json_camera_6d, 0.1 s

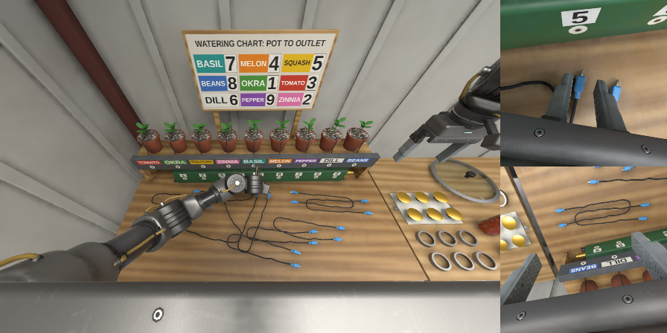R 467 -26 456, 0 62 79, -100 0 0, 110. L 49 109 842, 17 18 97, 94 27 -21, 27. Base. Head 0 52. Camera 783, 0 -62 -79
{"right": {"position": [0.467, -0.026, 0.456], "rotation": [0.001, 0.787, -0.617, -1.000, 0.000, -0.001], "gripper": 0.110}, "left": {"position": [0.049, 0.109, 0.842], "rotation": [0.299, -0.946, 0.126, 0.940, 0.268, -0.213], "gripper": 0.027}, "base": [0.000, 0.000, 0.000], "head": [-0.001, 0.906]}

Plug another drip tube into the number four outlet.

{"right": {"position": [0.466, -0.026, 0.456], "rotation": [0.001, 0.787, -0.617, -1.000, 0.000, -0.001], "gripper": 0.110}, "left": {"position": [0.048, 0.110, 0.844], "rotation": [0.302, -0.945, 0.125, 0.938, 0.271, -0.215], "gripper": 0.027}, "base": [0.000, 0.000, 0.000], "head": [-0.001, 0.906]}
